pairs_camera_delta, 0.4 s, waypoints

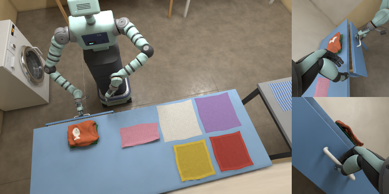R -546 163 1513, 13 88 46, 17 44 -88, 0, tips 13 33 103, 17 46 105, 4 45 105. L -272 9 1349, 3 45 89, 68 -66 31, 29, tips 13 -19 104, 18 -61 105, 4 -61 105. Base. Camera 2147, 0 -43 -90

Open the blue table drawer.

R: position x=-3 y=-13 z=+3 rotation rx=-0.1 ry=+0.0 rz=+0.0 thumb thumb_x=+4 thumb_y=+27 thumb_z=-15 index index_x=-1 index_y=-19 index_z=-11 middle middle_x=+0 middle_y=-9 middle_z=-6 | L: position x=+0 y=-1 z=+0 rotation rx=-0.1 ry=+0.0 rz=+0.0 grip=+1 thumb thumb_x=+0 thumb_y=+0 thumb_z=+0 index index_x=+0 index_y=+0 index_z=+0 middle middle_x=+0 middle_y=+0 middle_z=+0 | base forward=+0 left=+0 turn_left=+0.0
